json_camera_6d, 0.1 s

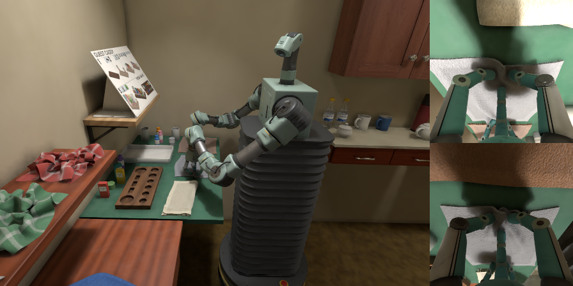R -109 82 1450, -4 95 31, 88 18 -45, 30, tips 0 -21 144, 18 11 144, -23 13 146. L -112 157 1290, -4 84 53, -86 24 -45, 31, tips 0 23 145, 19 -10 145, -23 -13 147. Base. Camera 1511, 4 -90 -43
{"right": {"position": [-0.109, 0.082, 1.450], "rotation": [0.482, -0.257, 0.838, 0.875, 0.181, -0.448], "gripper": 0.030, "thumb": [0.000, -0.021, 0.144], "index": [0.018, 0.011, 0.144], "middle": [-0.023, 0.013, 0.146]}, "left": {"position": [-0.112, 0.157, 1.290], "rotation": [0.508, 0.479, -0.716, -0.860, 0.241, -0.450], "gripper": 0.031, "thumb": [0.000, 0.023, 0.145], "index": [0.019, -0.010, 0.145], "middle": [-0.023, -0.013, 0.147]}, "base": [0.000, 0.000, 0.000]}

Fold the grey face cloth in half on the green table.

{"right": {"position": [-0.110, 0.084, 1.453], "rotation": [0.483, -0.260, 0.836, 0.875, 0.181, -0.450], "gripper": 0.047, "thumb": [0.000, -0.034, 0.147], "index": [0.028, 0.016, 0.147], "middle": [-0.024, 0.013, 0.146]}, "left": {"position": [-0.112, 0.161, 1.289], "rotation": [0.511, 0.473, -0.717, -0.859, 0.244, -0.451], "gripper": 0.045, "thumb": [0.000, 0.032, 0.148], "index": [0.028, -0.016, 0.148], "middle": [-0.024, -0.013, 0.147]}, "base": [0.000, 0.000, 0.000]}
